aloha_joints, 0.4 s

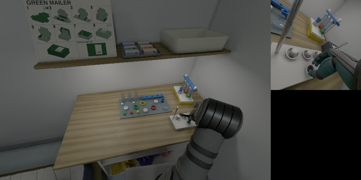R joints 37 25 -2 118 17 0 -16, 420 -285 54, -1 0 -100, 76 -65 -1, 20, tips 12 22 104, 18 53 105, 4 56 105. Torso joints 527. Base. Camera 24 149 709, 76 -8 -64, -10 -99 0
[0.654, 0.435, -0.042, 2.063, 0.297, 0.004, -0.276, 0.24, 0.012, 0.022, 0.104, 0.018, 0.053, 0.105, 0.004, 0.056, 0.105, 0.527, 0.000, 0.000, 0.000]

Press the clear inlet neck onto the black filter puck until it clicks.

[0.472, 0.247, -0.201, 1.989, 0.209, 0.274, -0.202, 0.64, 0.012, 0.007, 0.104, 0.017, 0.072, 0.105, 0.004, 0.072, 0.105, 0.527, 0.000, 0.000, 0.000]
